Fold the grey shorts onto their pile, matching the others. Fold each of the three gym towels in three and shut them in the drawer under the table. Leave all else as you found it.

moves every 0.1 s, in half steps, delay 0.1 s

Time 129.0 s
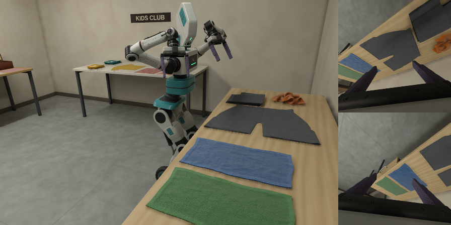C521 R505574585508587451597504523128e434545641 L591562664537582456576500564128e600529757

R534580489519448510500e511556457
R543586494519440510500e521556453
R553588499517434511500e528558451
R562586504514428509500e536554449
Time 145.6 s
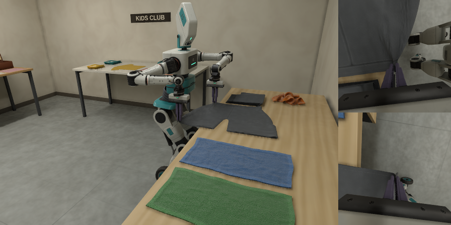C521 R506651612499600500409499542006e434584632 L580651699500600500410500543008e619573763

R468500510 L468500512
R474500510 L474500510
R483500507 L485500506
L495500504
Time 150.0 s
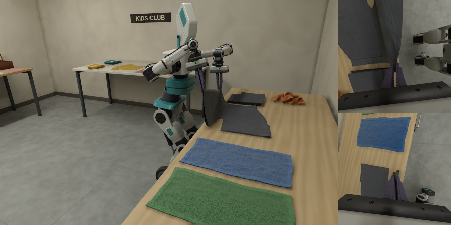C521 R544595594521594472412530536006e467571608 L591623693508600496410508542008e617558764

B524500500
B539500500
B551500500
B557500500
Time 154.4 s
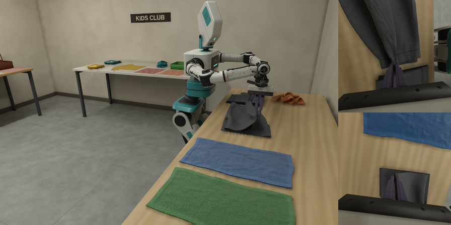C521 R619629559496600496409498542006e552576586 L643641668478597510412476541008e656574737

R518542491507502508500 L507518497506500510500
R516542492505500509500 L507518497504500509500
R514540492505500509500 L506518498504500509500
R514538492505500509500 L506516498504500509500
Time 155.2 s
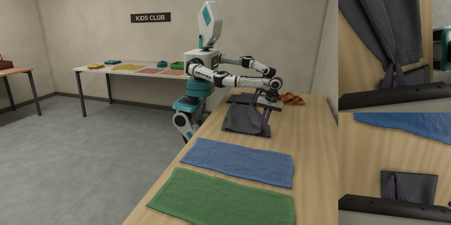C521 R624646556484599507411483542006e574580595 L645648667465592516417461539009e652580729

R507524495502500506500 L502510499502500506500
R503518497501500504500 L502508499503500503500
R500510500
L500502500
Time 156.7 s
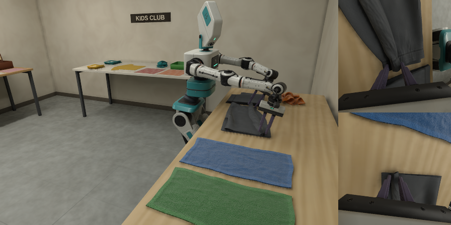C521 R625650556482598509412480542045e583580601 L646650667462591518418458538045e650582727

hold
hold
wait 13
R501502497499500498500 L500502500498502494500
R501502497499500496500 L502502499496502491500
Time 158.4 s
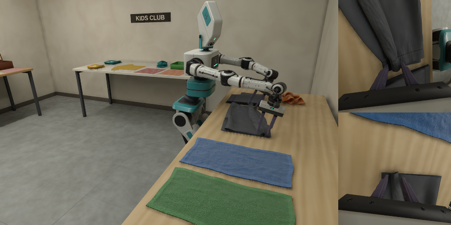C521 R625650556482598509411480542045e582580600 L646650667462591518418458539045e650582727

R500502500497500493500 L502502499495500487500
R500502500496500491500 L500502500492500484500
R500502500496500489500 L500502500491500482500
R500500500496500489500 L501500502491500482500
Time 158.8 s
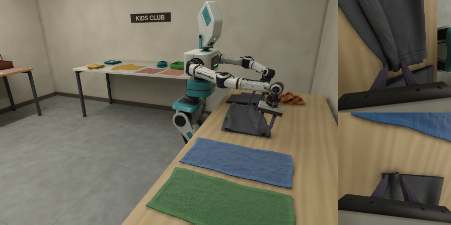C521 R625650555487599506410486542045e571583594 L646650667473595513414470541045e654580733

R500502500496500489500 L500502500490500480500
R502502499495500487500 L502502499490500480500
R502504499495500487500 L502502499490500480500
R502502499495500487500 L504502499490498480500
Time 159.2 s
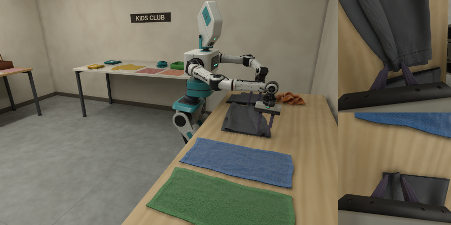C521 R626651555495600502410495542045e563584590 L646651667485599507411484543045e656577737

R502502499495500487500 L504502499492500479500
R504502499496500489500 L504502499493500481500
R504502499496500491500 L502500499492500486500
R504500499496500491500 L504500499494500490500
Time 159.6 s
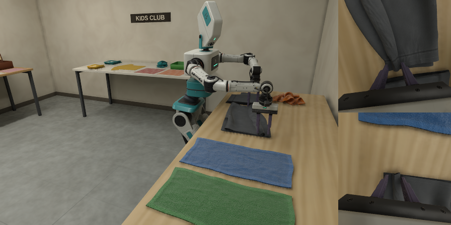C521 R626651555505600498410506542045e554586587 L647651667502600499410502543045e658574741

R506498498497500493500 L506502498497500493500
R507500497498500494500 L507502497498500494500
R510502494498500494500 L513500495497500493500
R514500492498500494500 L515498494497500493500
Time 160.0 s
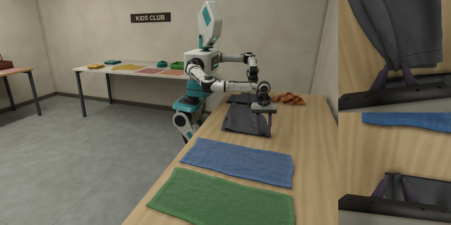C521 R627651555510599495410511542045e552586587 L648651666507600497410508543045e658574741

R516500492498500494500 L516500492498500494500
R521500492496500495500 L520500490498500494500
R521500492496500495500 L522500489
R522498489498500494500 L522500489499500496500
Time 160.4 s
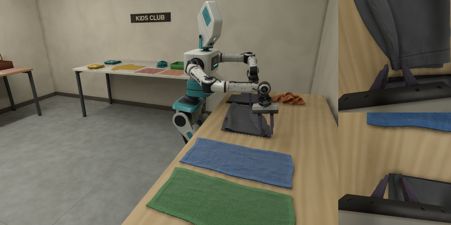C521 R631651553514599493411516542045e553587587 L652651664512599495411513543045e658573741

R523500487499500496500 L524500491499500496500
R524500489499500496500 L524500491499500496500
R524500491 L525500488
R522498489 L524500489499500498500
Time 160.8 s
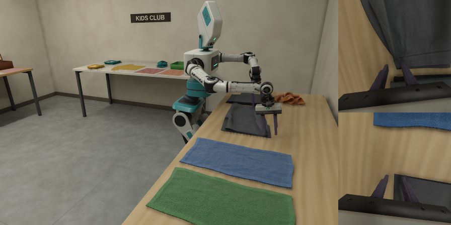C521 R636651551517598492411519542045e557587588 L656651662514599494411515542045e658573740

R522498491499500498500 L522500489499500498500
R522498491 L520500490
R520500490497500499500 L518500491499500498500
R518500491 L519500493
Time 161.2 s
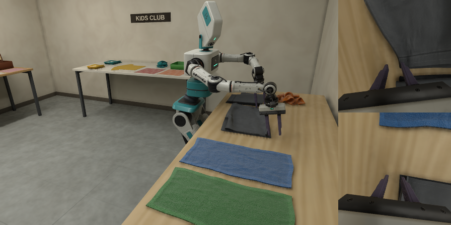C521 R640651548518598492411520542045e563586590 L661651660515599494411516542045e657574738

R514498492 L517498493
R512498493 L512498493
L507500495
hold
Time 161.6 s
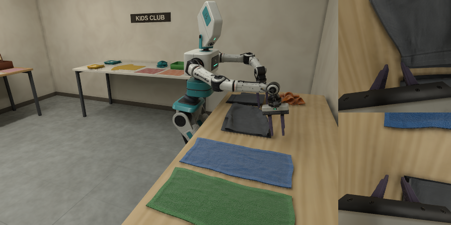C521 R644650547518598491411520542045e568585593 L665650658515599493411517542045e656574737

R500500500
hold
R500500500500500500515 L500498500497500499515
R500490500502506499500 L500492500497504499500
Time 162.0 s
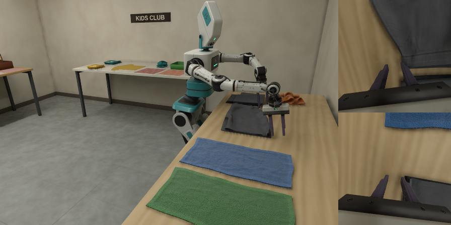C521 R644650547518598491411520542045e568585593 L665650658516599493411517542045e656574737

R498480501504512499500 L502484499500508500500
R497474503504514499500e493484494 L501480497503512501500
R496472506504514499500 L499478496503514501500
R494472507504516500500 L499478496503514501500
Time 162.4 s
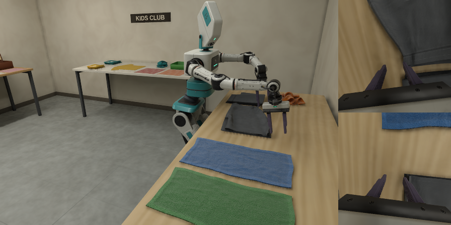C521 R644646547518598492415520549060e567584592 L665647658515599492414517548060e657573738

R493472509504516500500 L499476496503516501500
R492472512503518501500 L500476496504516500500
R489474511503520501500 L498476494504516499500
R490476513504520500500 L498476494502518499500
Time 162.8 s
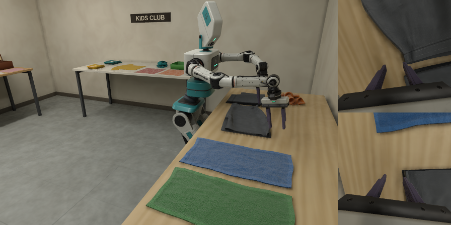C521 R642639549517598492424518562060e564581590 L665641657514599493421515560060e656569736

R489476515507520502500 L500476496503520501500
R486476518507522502500 L500476494504522500500
R484478519504524500500 L497476493504524500500
R479480523504524500500 L496476491504524500500
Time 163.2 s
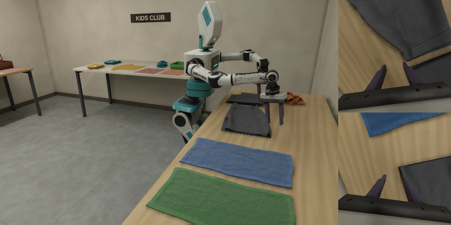C521 R639635553515599493434515573060e562580589 L664637656513599493431513571060e655568736

R477480528505526502500 L499476492504524500500
R474480534507526502500 L498478490502524499500
R473480536507526502500 L496476491502526499500
R470480539505528502500 L496476489504528500500
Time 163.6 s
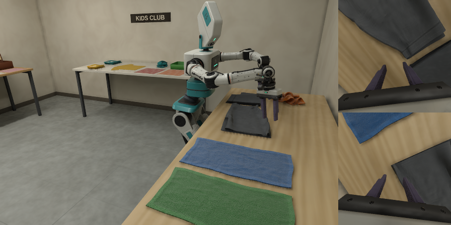C521 R633630560513599494451512587060e555579587 L664631654511599494447511584060e653565733

R467480543505528502500 L497476486504528500500
R462480547506528504500e465490492 L495478487504528499500
R461480549508528503500 L495478487504528499500
R461482554507528502500 L496478484503530501500
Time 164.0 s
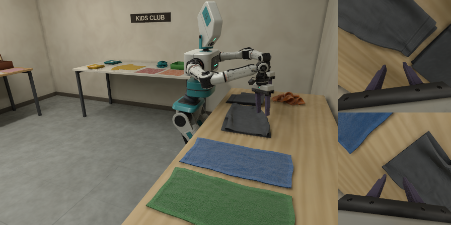C521 R626625570510599495471508595060e547578585 L663626651510599495467508594060e651563729

R458486557505530502500 L493478483503530501500
R454486559506530504500 L494480485504530499500
R455484560506528504500 L493480483504530499500
R455486560506528504500 L493482483502530499500
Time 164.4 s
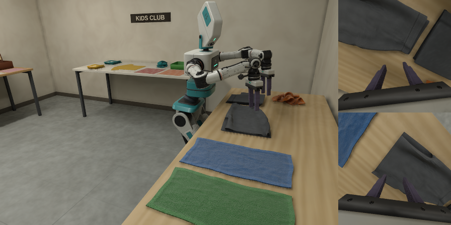C521 R617622581508600496490505599060e541578584 L662622648509599495487506599060e648561726

R453490561506530504500 L493482483502530499500
R452490564506528504500 L494482485504528499500
R452492564504528505500 L493484483504528499500
R454492563504528505500 L493486483502528499500
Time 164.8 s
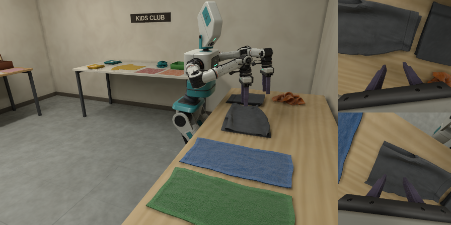C521 R606619597505600497514502599060e533577584 L660617644508600496512503599060e643559720

R454494563506526504500 L495486482502528499500
R455496560505526502500 L495486482502528499500
R456496558503524503500 L494488485502524499500
R458496557504524505500 L497494493502514499500
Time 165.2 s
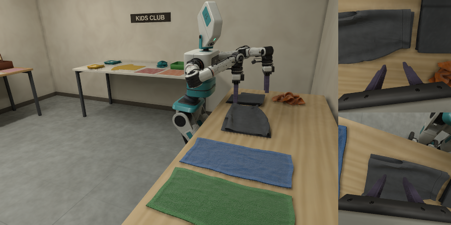C521 R596618610502600498533501594060e529577584 L659614640508600496532502595060e639559716

R461498554504522505500e489490500
R476500533
R492500512501504502500
hold
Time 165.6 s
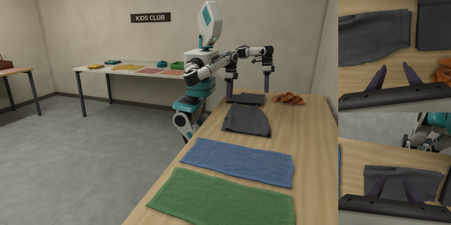C521 R590618617500600499543501590060e527575584 L659614640508600496534501594060e638558715

hold
hold
R503500501 L501500502
B499500498
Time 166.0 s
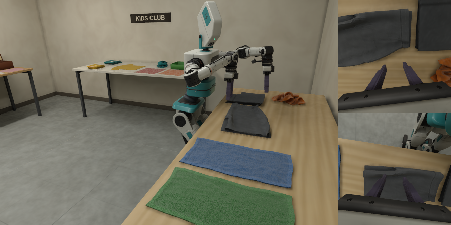C521 R590618617500600499543501590060e528575584 L659614640508600496534501594060e639558715

R503500501 L503500501 B499500496
R502500499502498499500 L501498504500498500500 B500500495
R504500500 L504500505 B500500494
R508500503500498500500 L507500508500498500500 B500500493
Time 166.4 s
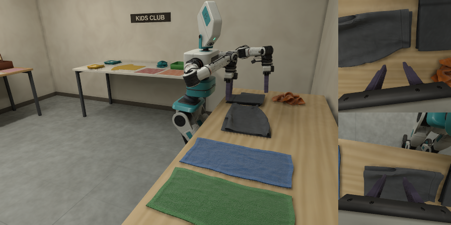C521 R589618617500600500543500590060e526575585 L658614639508600496534501594060e639558715

R510500505 L506500510500498500500 B500500491
R512500504500498500500 L506500510500496500500 B500500490
R512500504500496500500 L509500512 B500500488
R513500506500496500500 L512500515500496500500 B500500487
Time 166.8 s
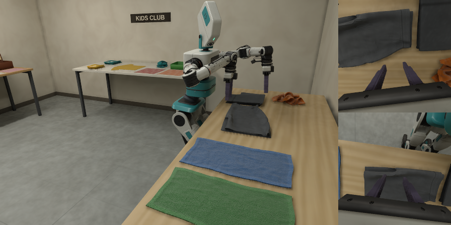C521 R589618617500600500544500590060e525576585 L657614638508600496535501594060e641558715

R516500507499496498500 L514500518500496500500 B500500486
R517500506500494500500 L514500520500494500500 B500500486
R520500507500494500500 L515500522500494500500 B500500484
R523500508500494500500 L517500521501494502500 B500500483
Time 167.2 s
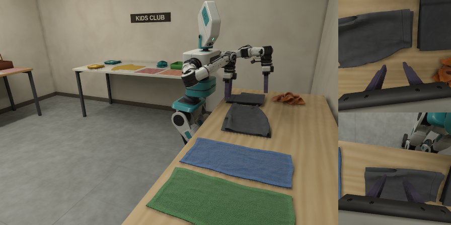C521 R588618616500600500545500589060e524576586 L657614637508600495535502594060e645558715

R523500508500494500500 L518500523501494502500 B500500482
R523500510500494500500 L518500525500494500500 B500500481
R526500511500492500500 L521500526500494500500 B500500480
R528500511500492500500 L522500528500492500500 B500500479
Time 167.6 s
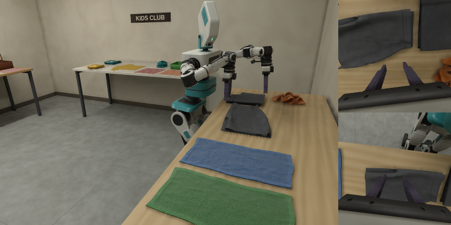C521 R587618616500600500545500589060e523577587 L656614636507600495536502593060e649558714

R530500510500492500500 L522500530500492500500 B500500479
R530500512499492498500 L523500532500492500500 B500500478
R530500512499492498500 L524500534500492500500 B500500477
R530500512500492500500 L524500534502492499500 B500500477
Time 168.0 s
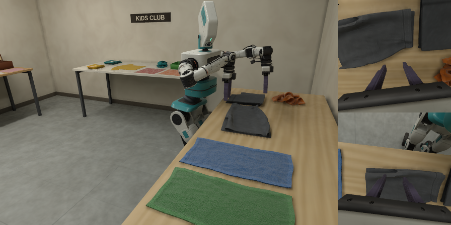C521 R586618616500600500546500589060e521577589 L655614636508600495537502593060e655558714

R533500513500492500500 L526500533503490501500 B500500477
R535500512500490500500 L528500534501490502500 B500500476
R533500513500490500500 L526500535500490500500 B500500475
R533500513500490500500 L526500535500490500500 B500500475
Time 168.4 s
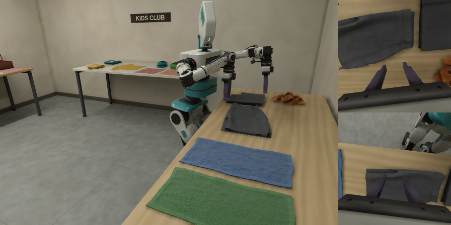C521 R586618616500600500546500589060e520577591 L655614636507600495537502593060e659558712

R535500512499490498500 L527500537500492500500 B500500476
R537500513499490498500 L528500539500492500500 B500500476
R536500516500490500500 L528500539500490500500 B500500475
R536500514500490500500 L529500536500490500500 B500500475
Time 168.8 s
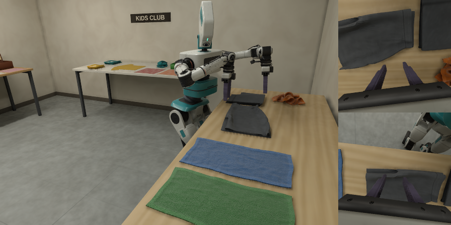C521 R586618616500600500546500589060e519577594 L655614636508600495537502593060e664558712

R535500512500492500500 L529500536500490500500 B500500476
R536500514500492500500e536492503 L527500537502490499500 B500500476
R536500514500490500500 L527500537503490501500e517496534 B500500476
R535498512499490498500 L527500537501490502500 B500500477
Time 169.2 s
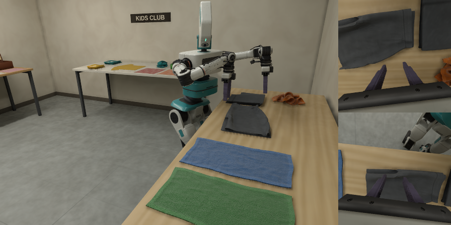C521 R586618616499600500546500589060e519577596 L655614635508600495537501593060e667558711

R535498512499490498500 L529498536500490500500 B500500478
R534500515500490500500 L526502535500492500500 B500500478
R533500513500492500500 L526500533500492500500 B500500478
R532500511500492500500 L526500533500490500500 B500500479
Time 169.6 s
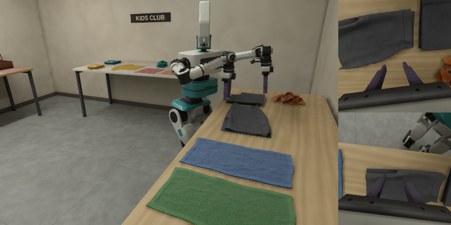C521 R586618616500600500546500589060e517575599 L655614636507600495537502593060e672558710

R532500511500492500500 L526500533502490499500 B500500480
R530500512499492498500 L525500531502492499500 B500500481
R528500511499492498500 L522500530500492500500 B500500482
R528500511500492500500 L522500530500492500500 B500500483
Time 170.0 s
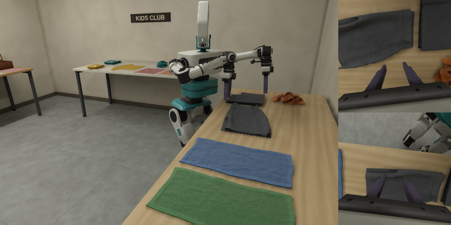C521 R587618616500600499546500589060e517575602 L656614636508600495536501593060e674558710

R528500511500492500500 L522500528500494500500 B500500483
R525502510500492500500 L521500526500494500500 B500500484
R523502508500494500500 L518498525500494500500 B500500486
R523500508500494500500 L518500523500494500500 B500500487
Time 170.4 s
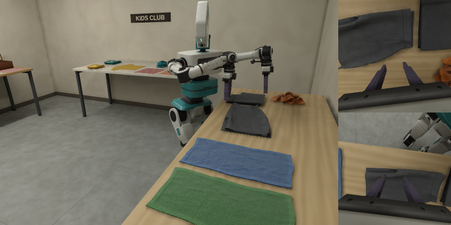C521 R587618616500600500545500589060e517575605 L656614637508600495536502593060e677559710

R523500508500494500500 L517500521501494502500 B500500488
R520500507500494500500 L514500520503494501500 B500500490
R517500506499496498500 L514500518502494499500 B500500491
R516498507499496498500 L513500516 B500500492
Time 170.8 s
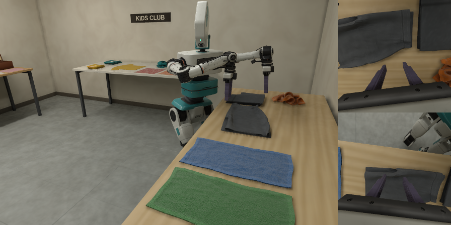C521 R588618617500600499544501590060e518574607 L657614638507600496535501594060e679560710

R513500506 L510500515500496500500 B500500493
R512500504500498500500 L509500512 B500500495
R510500505500496500500 L508500510500498500500 B500500497
R508500503 L507500508500498500500 B500500498
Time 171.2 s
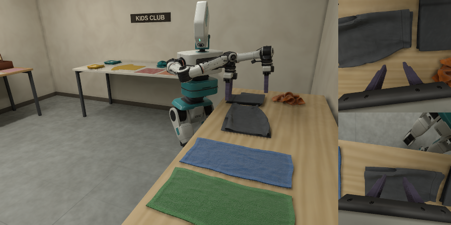C521 R589618617500600499543500590060e518574608 L658614639507600496534501594060e680560710

R505500502 L505500507
R504500500 L502500506
R503500501 L501500504500498500500
R503500501500498500500 L503500501
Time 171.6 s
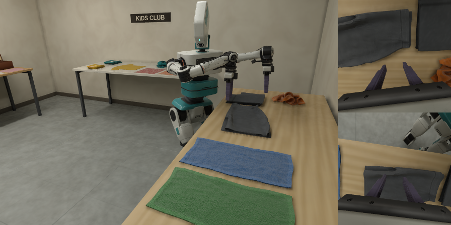C521 R590618617500600499543501590060e519574608 L658614640507600496534502594060e680560711

hold
hold
hold
R501508502 L496508489
R501516502e496496500 L491518476501502502500e496500489
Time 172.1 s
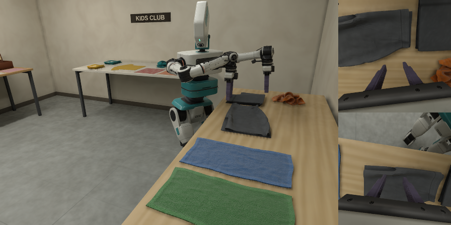C521 R590618617500600499542501591060e519574608 L658614640507600496533502594060e680560711

R501522502e492492501 L485526467e490510469
R501524502e493494498 L484528463501502502500e487516462
R501528504e494494500 L482532460501504502500e484514459
R503530503e497492497 L482534453501504502500e479508457
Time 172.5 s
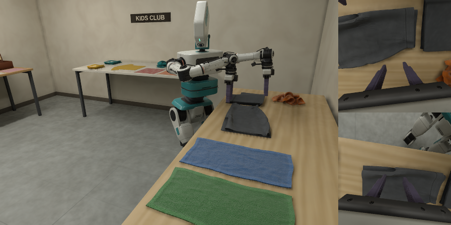C521 R590622618500600499542501591060e518573608 L656619633506600496534501594060e678562705

R503532503e499500496 L479538450501504502500e476510454
R503532503e496510501 L478538449501504502500e475518452
R502534506 L477540447501504502500e470518450
R502536506 L477540447501504502500e469520454
